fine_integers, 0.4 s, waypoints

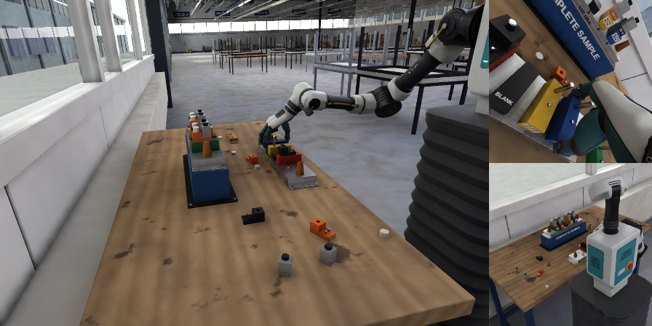R 478 -500 941, 0 -23 -97, 100 -1 0, 80, tips 15 0 124, 24 95 126, 7 95 125, -10 43 56, -22 42 51. Base. Camera 843 622 1327, -19 -91 -37, -98 22 -4
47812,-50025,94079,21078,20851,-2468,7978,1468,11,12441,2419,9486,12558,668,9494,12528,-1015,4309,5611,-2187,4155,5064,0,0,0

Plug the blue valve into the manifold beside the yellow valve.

47720,-49978,93191,21076,20847,-2466,6448,1723,4111,11946,2312,7381,12640,592,7474,12328,-1064,4264,5566,-2148,4153,5058,0,-11,0
